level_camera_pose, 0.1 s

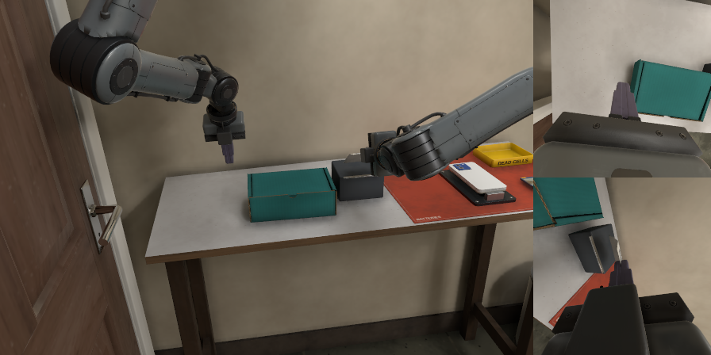R 220 404 956, -9 35 93, -3 -94 35, 0. L -123 407 995, -1 94 34, 100 0 4, 0. Base. Camera 565, -3 43 90, 100 7 0
R555601489491535593497406535000 L469602499499594534600500504000 B500500500

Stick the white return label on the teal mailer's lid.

R553597489474535590491406534000
